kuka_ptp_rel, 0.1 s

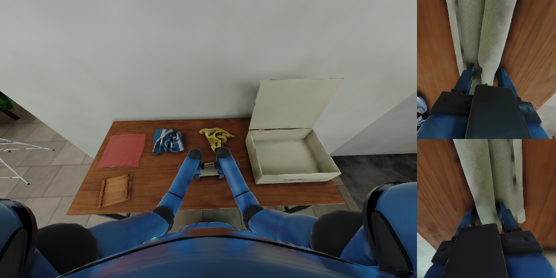R joints -17 8 83 0 -92 -74, 471 -97 16, 0 0 -100, 100 0 0, 56. L joints -23 11 80 0 -91 -68, 471 52 17, 0 0 -100, -100 1 0, 56. Torso joints 756. Base. Camera 104 -3 874, 60 -2 -80, -4 -100 0

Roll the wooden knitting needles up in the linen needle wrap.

R: PTP_REL {A1 0.02, A2 0.05, A3 -0.09, A4 0.01, A5 0.03, A6 -0.02}
R: GRIP(60.1)
L: PTP_REL {A1 0.00, A2 0.05, A3 -0.10, A4 0.00, A5 0.03, A6 0.00}
L: GRIP(59.9)
